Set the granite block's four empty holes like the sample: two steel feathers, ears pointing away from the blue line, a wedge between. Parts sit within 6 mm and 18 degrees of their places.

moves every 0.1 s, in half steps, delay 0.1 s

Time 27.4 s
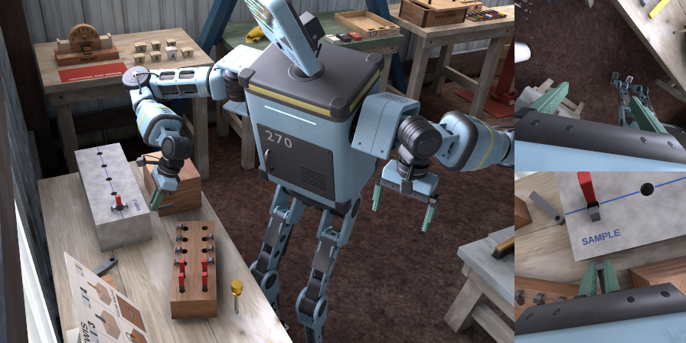C534 R425744566462591485464500593014e409677639 L588685481500600499419501559110e658651504

R464444529500536500500
R449454541500536500500
R437466550500536500500
R434480553500536500500
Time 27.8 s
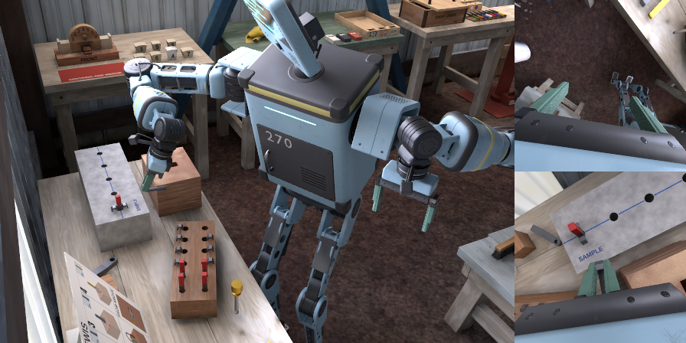C534 R418733571460591494486500599014e409673644 L588685480500600499419501559110e658651504

R432492554500536500500
R432502554500536500500 L500500500
R434516553500536500500
R439526550500536500500
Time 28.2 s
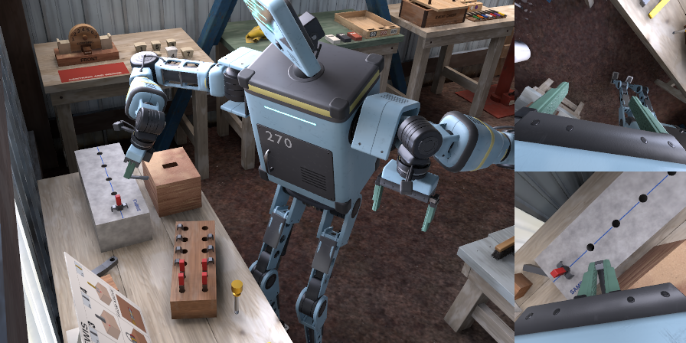C534 R402731585460592507517500598014e413672657 L588684481500600499419501559110e658651504

R454534539500536500500
R472536524499534502500
R488526510501520503500
R497512503500506500500
